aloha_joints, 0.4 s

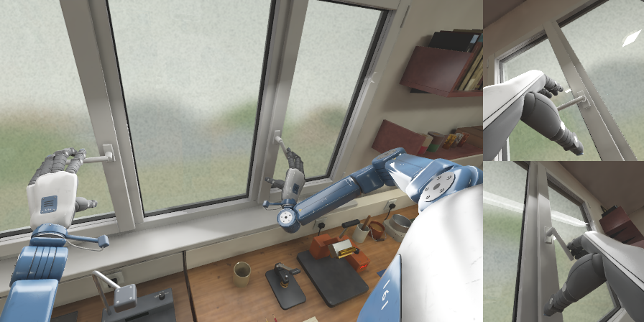R joints 18 72 -66 108 -51 -117 156, 569 -685 1413, 75 -65 -9, -31 -46 83, 136, tips 21 -16 175, 29 157 173, 5 143 179, -18 149 173, -40 147 146. L joints 46 23 -48 79 -162 -8 -144, 948 -38 1527, 64 -68 -36, -34 16 -93, 136, tips 21 16 175, 30 -149 177, 6 -149 178, -18 -150 173, -40 -147 146. Torso joints 850. Camera 274 216 1984, 41 -75 -52, -84 -53 9
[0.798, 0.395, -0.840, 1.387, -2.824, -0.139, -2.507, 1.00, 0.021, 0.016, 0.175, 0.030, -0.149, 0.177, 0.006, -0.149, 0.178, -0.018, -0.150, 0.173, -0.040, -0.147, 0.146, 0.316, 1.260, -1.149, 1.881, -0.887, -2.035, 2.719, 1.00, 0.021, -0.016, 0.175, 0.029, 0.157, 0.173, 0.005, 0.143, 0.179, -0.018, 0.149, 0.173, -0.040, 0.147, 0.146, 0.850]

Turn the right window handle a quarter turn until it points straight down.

[0.757, 0.200, -0.747, 1.106, -2.710, -0.462, -2.831, 1.00, 0.021, 0.015, 0.175, 0.030, -0.148, 0.177, 0.006, -0.149, 0.178, -0.018, -0.150, 0.173, -0.040, -0.147, 0.146, 0.276, 1.120, -0.988, 1.885, -0.863, -2.016, 2.711, 0.93, 0.021, -0.015, 0.175, 0.029, 0.132, 0.181, 0.005, 0.149, 0.178, -0.018, 0.149, 0.173, -0.040, 0.147, 0.146, 0.850]
